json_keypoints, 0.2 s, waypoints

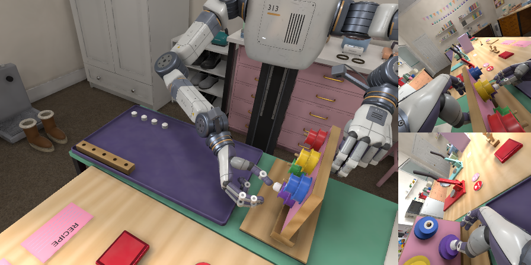R 657 107 78, 9 99 -9, 90 -12 -42, 32, tips 15 23 124, 24 70 125, 6 70 125, -10 40 66, -21 39 60. L 587 237 162, 28 -16 -95, -96 4 -29, 46, tips 15 -16 124, 23 -77 125, 7 -77 125, -10 -40 66, -21 -39 59. Base. Camera 1086 122 535, -73 -31 -60, -43 90 6
{"right": {"points": [646.0, -12.1, 88.6, 633.3, 110.0, 88.6, 679.9, 103.8, 66.7], "thumb": [15.2, 23.3, 124.5], "index": [23.8, 70.3, 125.0], "middle": [6.3, 69.8, 125.3], "ring": [-9.6, 40.4, 65.8], "little": [-21.1, 39.2, 59.6]}, "left": {"points": [554.1, 255.4, 276.1, 555.7, 238.2, 152.8, 619.1, 235.3, 171.8], "thumb": [14.9, -16.1, 124.2], "index": [23.1, -77.2, 125.3], "middle": [6.8, -77.4, 124.8], "ring": [-9.9, -40.2, 65.9], "little": [-21.3, -39.0, 59.2]}, "base": [0.0, 0.0, 0.000]}

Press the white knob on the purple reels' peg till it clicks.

{"right": {"points": [647.6, -5.6, 87.8, 635.1, 116.5, 87.5, 681.4, 110.3, 65.8], "thumb": [15.4, 23.3, 124.5], "index": [23.8, 70.4, 125.0], "middle": [6.2, 70.3, 124.4], "little": [-21.6, 39.1, 59.1]}, "left": {"points": [553.8, 255.0, 276.2, 555.5, 237.8, 152.9, 618.7, 234.9, 171.9], "thumb": [15.1, -15.4, 124.6], "index": [24.0, -77.1, 126.1], "middle": [6.9, -77.3, 124.8], "ring": [-9.9, -39.8, 66.2], "little": [-21.1, -39.1, 58.5]}, "base": [0.0, 0.2, 0.000]}
